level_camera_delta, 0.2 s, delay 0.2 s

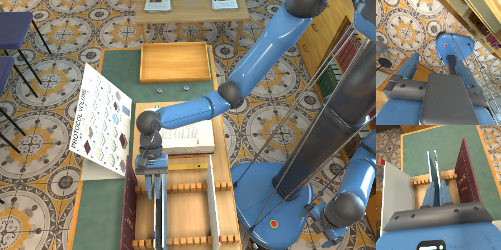R -99 837 307, 4 72 -69, -100 0 -6, 13. L 416 938 227, 0 100 0, -48 0 88, 94. Base. Camera 1105, 1 83 56, 100 -1 0

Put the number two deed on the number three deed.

R500526501509500501500 L500500500 B500500500
